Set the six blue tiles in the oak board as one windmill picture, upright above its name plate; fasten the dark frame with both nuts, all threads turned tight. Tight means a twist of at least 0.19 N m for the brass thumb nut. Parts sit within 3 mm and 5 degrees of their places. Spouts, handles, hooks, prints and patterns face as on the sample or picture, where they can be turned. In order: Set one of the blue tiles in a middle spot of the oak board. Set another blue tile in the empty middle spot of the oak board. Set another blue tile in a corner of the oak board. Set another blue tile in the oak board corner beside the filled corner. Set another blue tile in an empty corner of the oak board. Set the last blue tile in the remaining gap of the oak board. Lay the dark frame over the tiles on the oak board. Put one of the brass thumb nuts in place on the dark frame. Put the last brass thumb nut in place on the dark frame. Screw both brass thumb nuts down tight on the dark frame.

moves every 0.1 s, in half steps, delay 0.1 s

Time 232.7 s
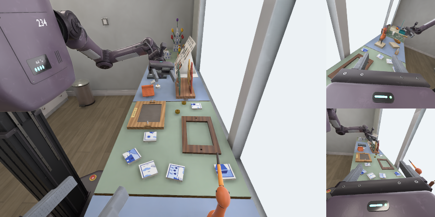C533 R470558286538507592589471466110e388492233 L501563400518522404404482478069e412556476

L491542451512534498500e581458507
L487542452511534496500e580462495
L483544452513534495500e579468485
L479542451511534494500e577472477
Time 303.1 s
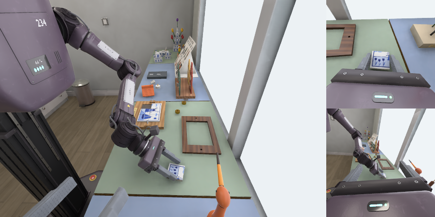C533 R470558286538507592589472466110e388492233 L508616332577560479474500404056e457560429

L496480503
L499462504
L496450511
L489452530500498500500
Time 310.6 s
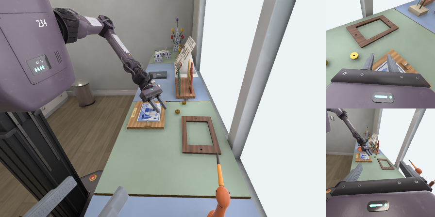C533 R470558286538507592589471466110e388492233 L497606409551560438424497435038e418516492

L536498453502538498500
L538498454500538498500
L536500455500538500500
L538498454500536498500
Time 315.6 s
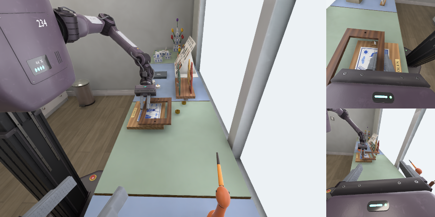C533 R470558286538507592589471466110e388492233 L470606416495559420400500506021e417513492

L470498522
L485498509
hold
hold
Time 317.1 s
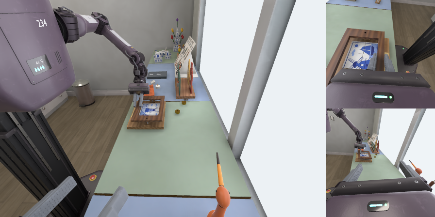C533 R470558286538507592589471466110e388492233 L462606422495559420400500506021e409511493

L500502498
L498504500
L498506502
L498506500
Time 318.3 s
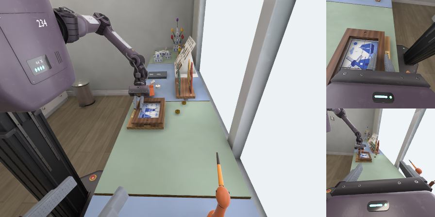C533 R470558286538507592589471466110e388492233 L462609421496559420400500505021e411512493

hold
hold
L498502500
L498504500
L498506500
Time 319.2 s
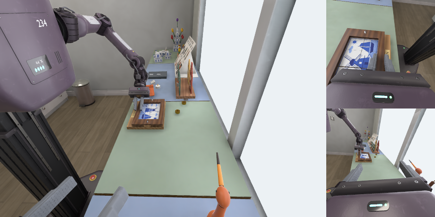C533 R470558286538507592589471466110e388492233 L462612421496559420400500505021e413513493

L498500500
hold
hold
L498500500500500500510
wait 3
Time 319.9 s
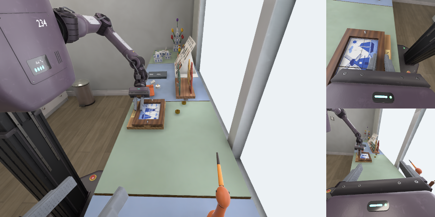C533 R470558286538507592589471466110e388493233 L462612421496559420400500505028e413513493

hold
hold
L498494500
L498486500500500500512
L502476502500498500500
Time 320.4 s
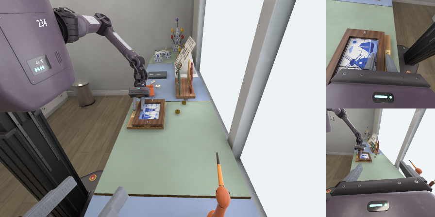C533 R470558286538507592589471466110e388492233 L462611421496559420400500505031e413513493

L509472504500492500500
L520480509500480500500
L531490513500470500500
L540496517500466500500
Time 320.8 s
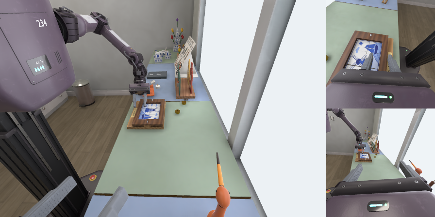C533 R470558286538507592589471466110e388492233 L466606423504560420400500494043e408511494

L548498519500464500500
L551498521500462498500
L551498521500462498500
L550498519500462500500
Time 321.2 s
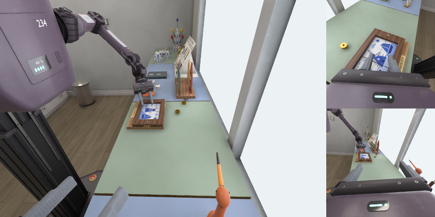C533 R470558286538507592589471466110e388493233 L477606427527560424406500467043e404510494

L550500519500462500500
L551500521500462500500
L551498521500462498500
L551498521500462498500
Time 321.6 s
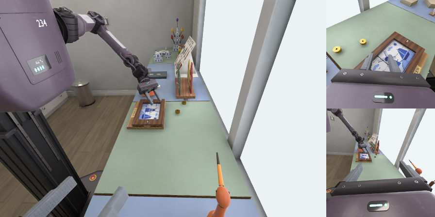C533 R470558286538507592589471466110e388493233 L489606432547560435419500441043e403510494

L548500519500462500500
L548500519500462500500
L551498521500462500500
L551498521502462500500
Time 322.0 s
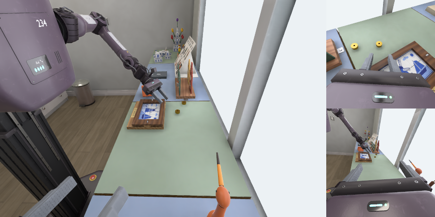C533 R470558286538507592589471466110e388493233 L500606436564559451440499420043e406511494

L551498521502462500500
L550498519500464500500
L550498519500464500500
L551498521500462498500
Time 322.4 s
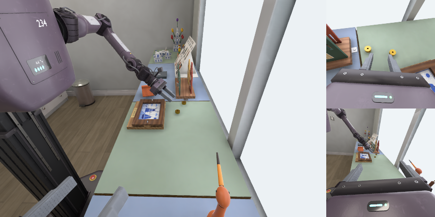C533 R470558286538507592589471466110e388492233 L512606440575560472465499406043e413513493

L549500521500462498500
L548502519502462500500
L548504519502462500500
L539510515500466500500
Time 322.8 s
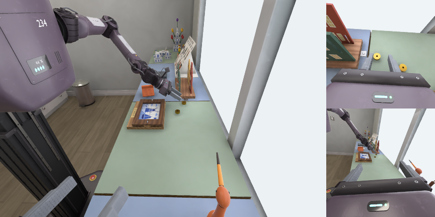C533 R470558286538507592589471466110e388492233 L524607445580559495494500400043e422516491

L529516513500472500500
L518512509500482500500
L505508503500492500500e522504490
L498504502
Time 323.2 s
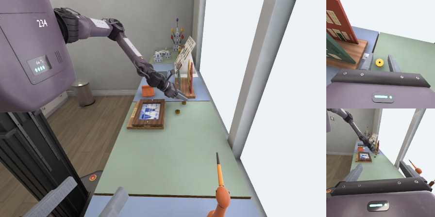C533 R470558286538507592589472466110e388492233 L530610447580560509512500401043e431520487

hold
hold
hold
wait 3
L498510500
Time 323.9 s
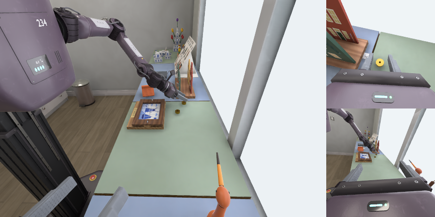C533 R470558286538507592589471466110e388492233 L529610447580559509512500401043e433519487

L496524501
L496530501
L498526498500500500477
L498516500
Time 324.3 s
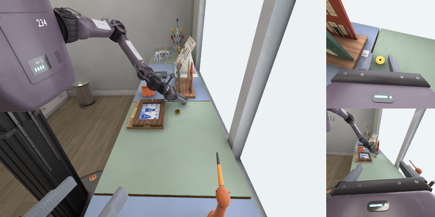C533 R470558286538507592589471466110e388492233 L529616447580560509512500401043e434521486

L498506500
hold
hold
hold
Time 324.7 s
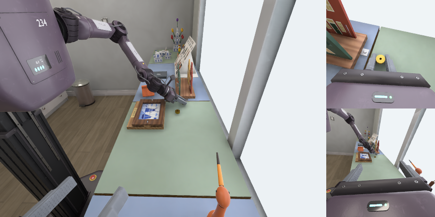C533 R470558286538507592589471466110e388492233 L529617447580560510512500401026e436522485

hold
L498498500500500500492
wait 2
L498490500
L498480500
L495464497500504500500
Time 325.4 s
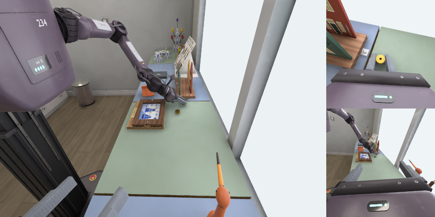C533 R470558286538507592589471466110e388492233 L529616447580560510512500401026e435522485

L488452488500508500500
L473454473500518500500
L455464457500528500500
L445480445500534498500
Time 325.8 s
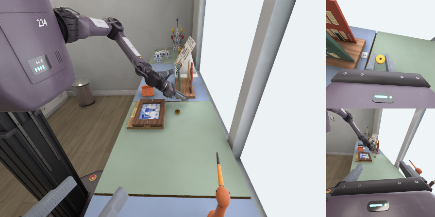C533 R470558286538507592589471466110e388492233 L526608444580560504505500400026e429518488

L437492436500536498500
L433498433500536500500
L435498433500536500500
L435500433500536500500
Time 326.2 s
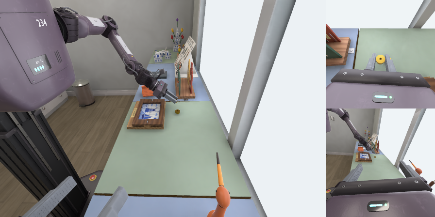C533 R470558286538507592589471466110e388492233 L513605430578560483478500402026e421516491

L435500433498536500500
L433500433498536500500
L433500435500536500500
L433500435500536500500
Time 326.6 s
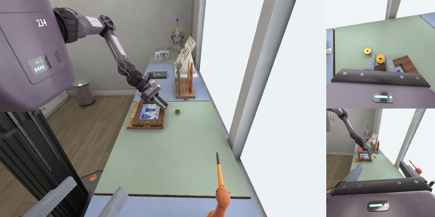C533 R470558286538507592589471466110e388492233 L498605415570560461452500412026e417516492

L435500435500536500500
L440498438500536500500
L445498445500534500500
L458500461498526500500
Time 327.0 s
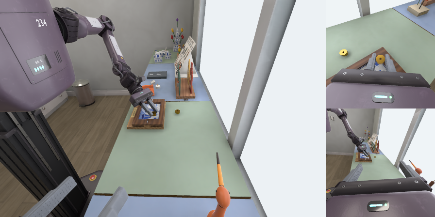C533 R470558286538507592589471466110e388492233 L484605401557560444430500429026e417516492

L473500476498518500500
L488498490
hold
L498500502500500500500
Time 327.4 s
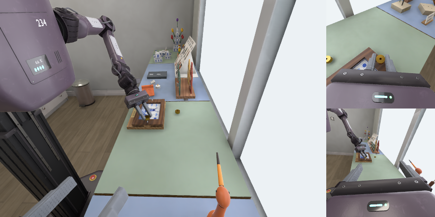C533 R470558286538507592589471466110e388492233 L478605394548559436420500440026e418516492

L498500502
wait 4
L498502500
L498506500
L498508500
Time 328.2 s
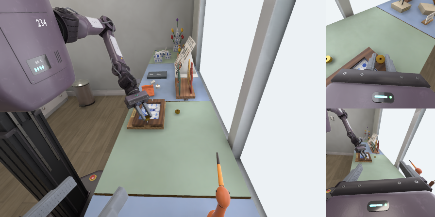C533 R470558286538507592589471466110e388492233 L478606394548559436420500440026e418516492

L498508500
L498506502
L500504502
L500504500
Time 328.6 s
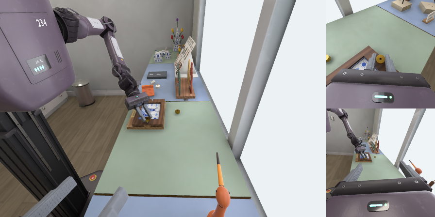C533 R470558286538507592589471466110e388492233 L478607394548559436420500440026e419517491

L498504500
L498504500
L498504500
hold
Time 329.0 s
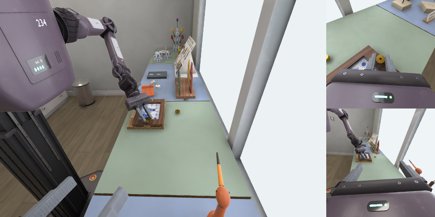C533 R470558286538507592589471466110e388492233 L478608394549559436420500440026e420518491

hold
L498506500502500502510
hold
hold
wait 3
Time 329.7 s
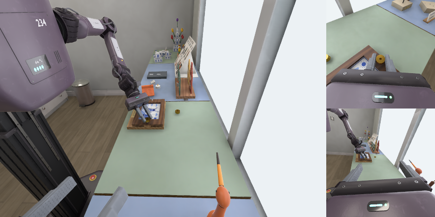C533 R470558286538507592589471466110e389493233 L478608394549559436420500440026e420518491

hold
hold
hold
hold
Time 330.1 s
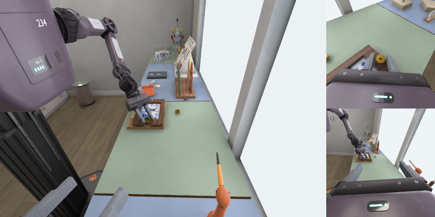C533 R470558286538507592589472466110e388492233 L479609394548560436420500440036e421518491

hold
R500502512494500503500 L498492502
R501508526489502506460 L498482502500500500507
R501516549482502512460 L500472502
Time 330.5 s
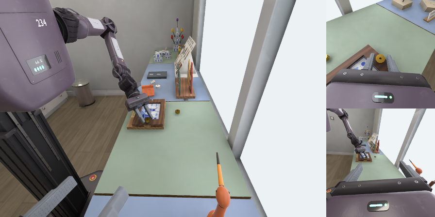C533 R470558287538509592590472466110e388491234 L478608394548560436420500440036e420518491

R503522571474502515460 L501466504502500502500
R504530585470502516460 L510472508507500507500
R503534591469500518460 L517484515514500512500
R503536591469500518464 L526492522519502515500
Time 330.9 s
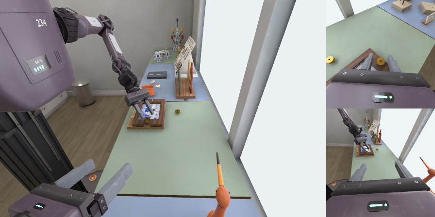C533 R471564301537528588592475469079e390485235 L479602395547563438420500440043e416515492

R502536589470500516500 L533498526521502516500
R502534585470500516500 L533500526521500514500
R503532581472500513500 L529498525521500514500
R503528571474500511500 L527498524519500513500
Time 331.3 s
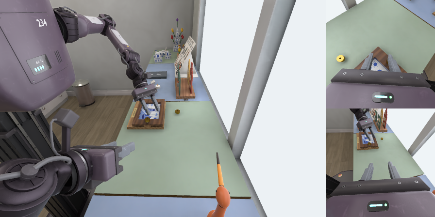C533 R472572322531552580595481475043e395493233 L486602401538576448420500440043e420514492

R503524558476502511500e538676509 L524500520516500511500
R500522555478500510500e560650527 L522500518514500512500e544492488
R498526565478498510500e592628548 L524498522517492513500
R500532577474498513500e625614572 L529498525519478515500
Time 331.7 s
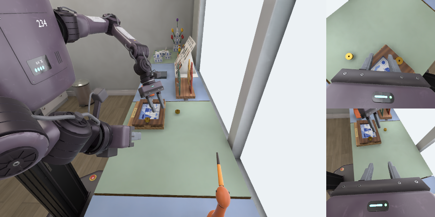C533 R474578336527567569596484477043e404528234 L492601405531586459420500440043e429513489

R502534585470496514500e648592597 L531500527517462517500
R503534591468496512500e659546611 L534500528518442521500
R501532593466496512500e660500619 L534500528517426523500
R501532591466496512500e652462626 L533498526513420524500
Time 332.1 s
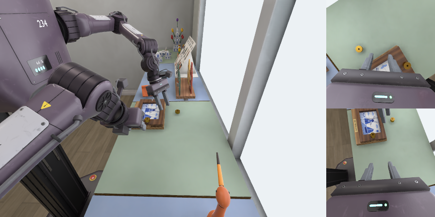C533 R474584352520581556598489482043e434547253 L498602410527593476435499424043e441511483

R501534591465494511500e633438634 L533500526509418527500
R501534591467494510500e608426645 L532502529505416528500
R501534591467494510500e583418653 L534508528501416526500
R500534589467494510500e555420667 L531520527496418523500
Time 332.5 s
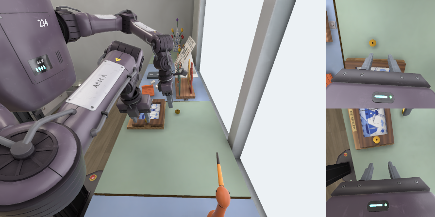C533 R476593375509595530599494488043e463535283 L508602418513599499499499400043e455510473

R501532583469494510500e527428666 L529530523495424515500
R500528567471494507500e503438646 L524536520497434507500
R500520545478496504500e490454610 L515534514500452502500
R498512523490498502500e489478563 L507522503502474500500
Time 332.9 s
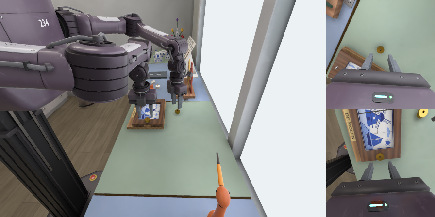C533 R477601393501600505600500494043e470519318 L515609424500600500555500416043e460514467

R497506507e495492527 L504510497502490498500
R498502498500500500500
L498500500500500500500
hold
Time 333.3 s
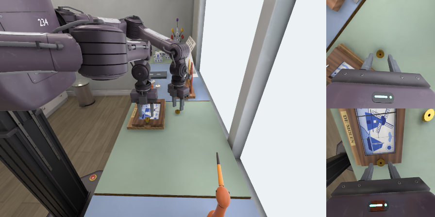C533 R477603396500600500600500494043e469515326 L516612424500600500565500424043e461516465

hold
hold
hold
R495496497 L497496494
